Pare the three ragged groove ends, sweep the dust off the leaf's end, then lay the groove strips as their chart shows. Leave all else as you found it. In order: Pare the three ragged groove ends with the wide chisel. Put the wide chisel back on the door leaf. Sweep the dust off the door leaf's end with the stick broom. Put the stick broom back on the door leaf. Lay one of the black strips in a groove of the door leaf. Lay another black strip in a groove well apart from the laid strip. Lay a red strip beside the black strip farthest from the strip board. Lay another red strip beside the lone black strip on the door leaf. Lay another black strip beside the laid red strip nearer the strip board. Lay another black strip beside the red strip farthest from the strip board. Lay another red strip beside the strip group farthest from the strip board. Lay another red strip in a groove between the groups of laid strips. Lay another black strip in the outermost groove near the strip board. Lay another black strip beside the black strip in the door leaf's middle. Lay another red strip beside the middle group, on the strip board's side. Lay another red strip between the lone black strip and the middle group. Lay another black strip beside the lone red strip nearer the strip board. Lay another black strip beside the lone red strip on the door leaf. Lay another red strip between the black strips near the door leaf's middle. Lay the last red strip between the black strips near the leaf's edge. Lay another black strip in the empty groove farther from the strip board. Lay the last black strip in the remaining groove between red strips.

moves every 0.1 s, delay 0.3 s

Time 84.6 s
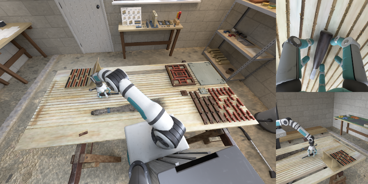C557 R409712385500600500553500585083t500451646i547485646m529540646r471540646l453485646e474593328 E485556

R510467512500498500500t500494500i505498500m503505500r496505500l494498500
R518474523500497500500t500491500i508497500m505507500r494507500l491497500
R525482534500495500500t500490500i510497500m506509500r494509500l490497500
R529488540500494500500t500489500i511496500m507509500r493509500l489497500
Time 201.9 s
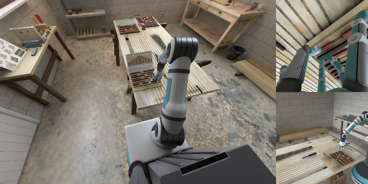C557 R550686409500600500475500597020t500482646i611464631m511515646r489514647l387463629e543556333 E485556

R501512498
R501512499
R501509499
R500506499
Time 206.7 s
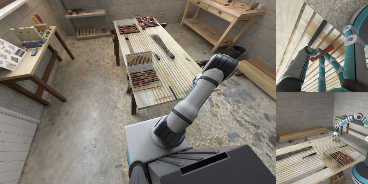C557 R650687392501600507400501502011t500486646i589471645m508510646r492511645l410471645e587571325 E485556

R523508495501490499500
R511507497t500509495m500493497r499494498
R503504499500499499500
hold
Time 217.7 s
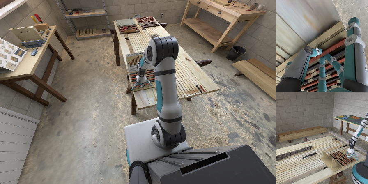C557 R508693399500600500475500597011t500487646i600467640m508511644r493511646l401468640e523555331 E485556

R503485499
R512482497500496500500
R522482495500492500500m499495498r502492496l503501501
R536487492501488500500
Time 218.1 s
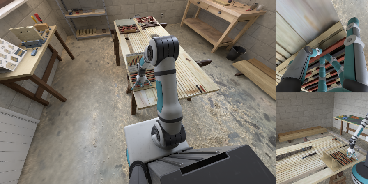C557 R508691398500600500475500597011t500487646i600467640m509511645r493511646l406470643e523554330 E485556

R546490491501484499500l503501501
R549493490501482499500
R546496490501482499500
R541499491501482498500
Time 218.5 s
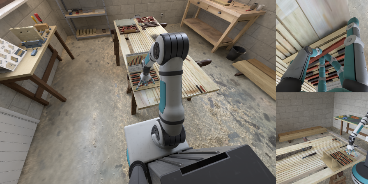C557 R520684396500600501462499592011t500486646i600467640m509511645r493511646l410471645e528549325 E485556

R537500493501481498500
R534501493501481498500
R533502492501482498500
R533502492501482499500m500494497r502492496
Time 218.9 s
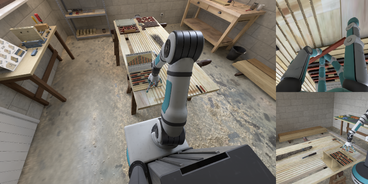C557 R539683392502600503438499578011t500486646i600467640m509511645r493511646l411471645e536546321 E485556

R534502493501482499500
R534502493501481498500
R533502493501481498500
R533502492501482499500
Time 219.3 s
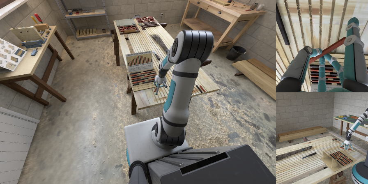C557 R553684389502600505418499558011t500486646i600467640m509511645r493511646l411471645e542545320 E485556

R533502492501482499500
R533502493501481498500
R533502493501481498500
R533503493501482498500
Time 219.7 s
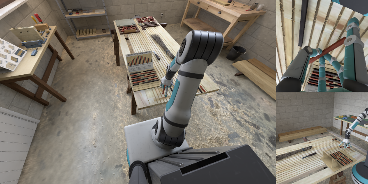C557 R568686386502600507405500533011t500486646i600467640m509511644r493511646l411471645e548545319 E485556

R533503493501482499500
R533502492501482499500m500495498r501492496
R532502492501482498500
R527505494501485498500
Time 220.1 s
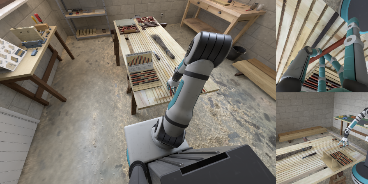C557 R582687383502600508400501505011t500486646i600467640m509511644r493511646l411471645e555546318 E485556

R520508495501488499500
R511508497500493500500
R504506498
R501503499500500499500
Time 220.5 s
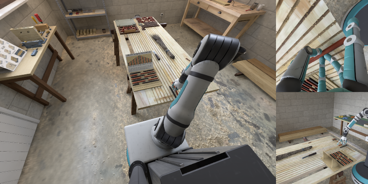C557 R595689381501599510402503481011t500486646i600467640m509511645r493511646l411471645e561548318 E485556

R500500499501500499500
hold
hold
Rm501494498r500492497
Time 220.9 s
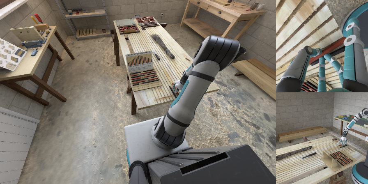C557 R597692380501599510403503476011t500486646i600467640m509511645r493511646l411471645e564550319 E485556

hold
R499499499
hold
R499499499
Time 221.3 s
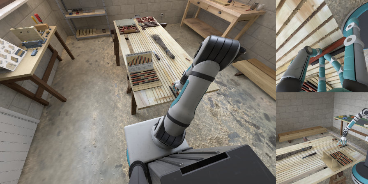C557 R597692380501599510403504476011t500486646i600467640m509511645r493511646l411471645e564550319 E485556

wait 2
R499501500
R499503500500501500500
R499504500
R500504500
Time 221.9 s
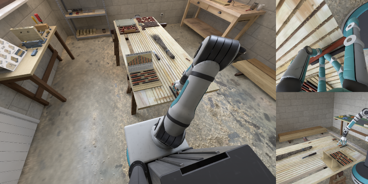C557 R596692380501599511403504476011t500486646i600467640m509511645r493511646l411471645e564550319 E485556

R503504500
R504503500
R501502499498500500500
R498502498496500499500
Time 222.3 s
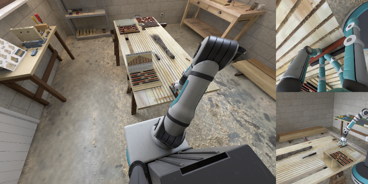C557 R596694381501599510403504477011t500486646i600467640m509511645r493511646l411471645e564551320 E485556

R499502499496500499500
R501502500497500499500
R501501500498500499500
R499500499t500507496m501496498r500494497
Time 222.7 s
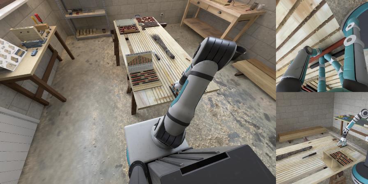C557 R597695381502600507403503477011t500486646i600467640m509511645r492511646l411471645e565552322 E485556

Rt500502499m500499499r500498499
Rt500499500m500501500r499500500
Rr499501500
Rm501501500
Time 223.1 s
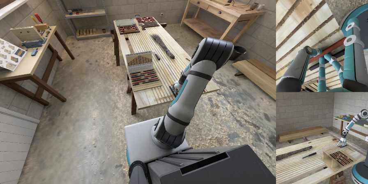C557 R597696381503600504403504477011t500486646i600467640m509511645r492511646l411471645e565553323 E485556

Rt500500499m502501500r499501500
Rt500499499m502502500r498502500
Rt500498500
Rt500499500r498502501
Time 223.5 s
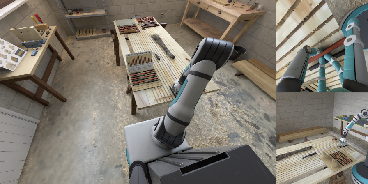C557 R597696381503600504403504477014t500484646i600467640m509512645r492512646l411471645e565553323 E485556

R499498499m501501501
R499497499m502502501r498501501
Rr499500500
Rm500500501
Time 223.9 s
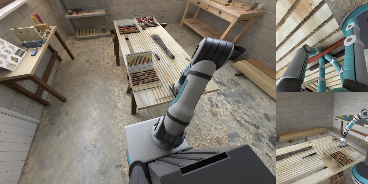C557 R597696381503600504403504477017t500483646i600467640m510512644r491513645l411471645e565553323 E485556

Rr501500500
Rm499500500
hold
R500498499
R500496499t500499500i505498496r499501500l490497495
R500491499i509497493m500501501l487496492
R499487499t500499501i512496490m500502502l478493485
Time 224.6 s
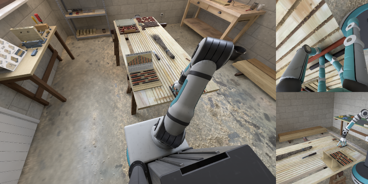C557 R597696381503600504403504477018t500483646i600467640m511513645r490514646l411471645e564553323 E485556

R497484500499502500500t500501500m500501501r501499500l484495488
R494483502499505500500t500504498i504499497m498498498r503496498l494498495
R489486505500509501500t500500501i502499498m500499500r500500501l497499497
R483491507500514501500t500499501m500500501r499501501
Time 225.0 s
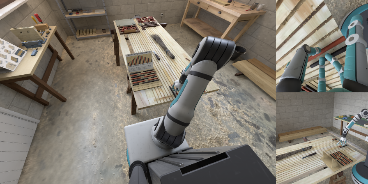C557 R596692380503600504403504477020t500482646i607465634m511515646r490515646l397467637e563551321 E485556

R480495508500517500500
R478496509500518500500i501500499
R478497509500518501500
R478497510500518501500
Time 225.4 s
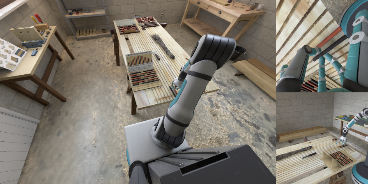C557 R592687383503600503400503491018t500483646i612463630m511514646r490513646l388464630e560549320 E485556

R478497509500518501500
R477497509500518501500
R478497509500519501500
R478497509500519501500
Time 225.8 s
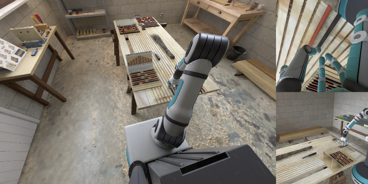C557 R582686387503600502402503518019t500482647i612463629m511514647r490514647l388464629e555549321 E485556

R478497509500518501500
R478497509500518501500
R478497509500518501500
R478497509500518501500
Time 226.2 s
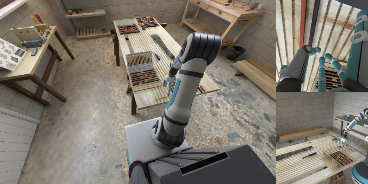C557 R573685392502600501411502545019t500482647i613463629m511514647r490514647l388464629e551549323 E485556

R478497510500518501500
R478497510500518501500
R476497510500518501500
R474498511500518501500
